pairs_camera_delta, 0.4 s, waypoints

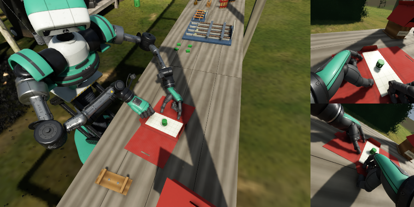R -47 54 932, 18 58 79, 86 30 -41, 12, tips 18 28 106, 18 66 107, 6 43 74, -9 40 66, -21 39 59. L 80 53 910, -31 94 14, -86 -34 38, 54, tips 25 -1 125, 21 -96 126, 6 -44 67, -9 -41 59, -21 -40 54. Base. Camera 1537, -3 -68 -74

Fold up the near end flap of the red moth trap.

R: position x=+8 y=+5 z=-2 grip=-1 thumb thumb_x=+0 thumb_y=+0 thumb_z=+1 index index_x=+0 index_y=+0 index_z=+0 middle middle_x=+0 middle_y=+0 middle_z=-1 ring ring_x=+0 ring_y=+0 ring_z=+0 little little_x=-1 little_y=+0 little_z=+0 | L: position x=-1 y=+10 z=+13 rotation rx=+1.4 ry=-0.6 rz=-0.6 grip=-15 thumb thumb_x=-9 thumb_y=-6 thumb_z=+1 index index_x=-5 index_y=+9 index_z=+1 middle middle_x=+0 middle_y=+0 middle_z=+0 ring ring_x=+0 ring_y=+0 ring_z=+0 little little_x=+0 little_y=+0 little_z=+0 | base forward=+0 left=+0 turn_left=+0.0
